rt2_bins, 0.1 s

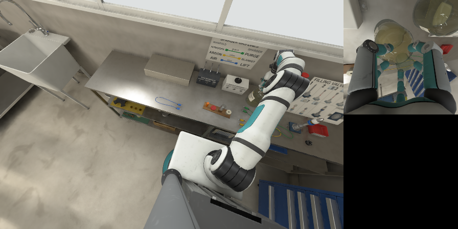R 739 -302 200, -7 -35 -93, -71 -64 29, 64, tips 0 -40 146, 38 -12 147, 24 32 147, -24 33 146, -38 -12 147. Base. Camera 0 205 909, 38 13 -92, 33 -94 0

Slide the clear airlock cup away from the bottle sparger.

0 127 129 128 128 128 128 151 128 128 128 128 128 128 128 128 128 128 128 128 128 128 128 128 128 128
